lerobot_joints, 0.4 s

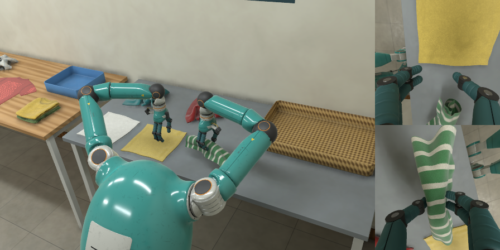R joints 132 51 -74 101 108 -95 -80, 472 -34 116, 0 1 -100, -94 34 0, 28, tips 0 -23 145, 12 22 146, -12 22 146. L joints 151 79 -104 115 -63 83 61, 457 197 117, 0 -1 -100, 100 1 0, 59, tips 0 39 146, 12 -38 147, -12 -37 147. Torso joints 332. Base. Camera -695 -716 1153, 69 46 -56, 50 -86 -10
{"right_j1.pos": 132.0, "right_j2.pos": 50.9, "right_j3.pos": -74.0, "right_j4.pos": 100.5, "right_j5.pos": 107.7, "right_j6.pos": -94.9, "right_j7.pos": -80.0, "right_grip.pos": 22, "right_thumb_x.pos": 0.0, "right_thumb_y.pos": -22.9, "right_thumb_z.pos": 145.3, "right_index_x.pos": 11.5, "right_index_y.pos": 22.1, "right_index_z.pos": 146.1, "right_middle_x.pos": -11.5, "right_middle_y.pos": 22.4, "right_middle_z.pos": 146.4, "left_j1.pos": 151.4, "left_j2.pos": 79.3, "left_j3.pos": -104.1, "left_j4.pos": 114.7, "left_j5.pos": -63.4, "left_j6.pos": 83.1, "left_j7.pos": 61.4, "left_grip.pos": 47, "left_thumb_x.pos": 0.0, "left_thumb_y.pos": 38.7, "left_thumb_z.pos": 145.7, "left_index_x.pos": 11.5, "left_index_y.pos": -38.0, "left_index_z.pos": 146.7, "left_middle_x.pos": -11.5, "left_middle_y.pos": -37.4, "left_middle_z.pos": 146.7, "t1.pos": 332.2, "forward.pos": 0.0, "left.pos": 0.0, "turn_left.pos": 0.0}

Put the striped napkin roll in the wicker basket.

{"right_j1.pos": 132.7, "right_j2.pos": 54.0, "right_j3.pos": -74.3, "right_j4.pos": 100.6, "right_j5.pos": 108.6, "right_j6.pos": -95.9, "right_j7.pos": -70.3, "right_grip.pos": 10, "right_thumb_x.pos": 0.0, "right_thumb_y.pos": -17.7, "right_thumb_z.pos": 143.9, "right_index_x.pos": 11.5, "right_index_y.pos": 19.1, "right_index_z.pos": 145.3, "right_middle_x.pos": -11.5, "right_middle_y.pos": 18.3, "right_middle_z.pos": 145.2, "left_j1.pos": 149.9, "left_j2.pos": 81.0, "left_j3.pos": -101.0, "left_j4.pos": 115.3, "left_j5.pos": -63.7, "left_j6.pos": 85.5, "left_j7.pos": 61.4, "left_grip.pos": 47, "left_thumb_x.pos": 0.0, "left_thumb_y.pos": 39.0, "left_thumb_z.pos": 145.7, "left_index_x.pos": 11.5, "left_index_y.pos": -38.3, "left_index_z.pos": 146.7, "left_middle_x.pos": -11.5, "left_middle_y.pos": -36.9, "left_middle_z.pos": 146.8, "t1.pos": 332.1, "forward.pos": 0.1, "left.pos": 0.0, "turn_left.pos": 0.0}
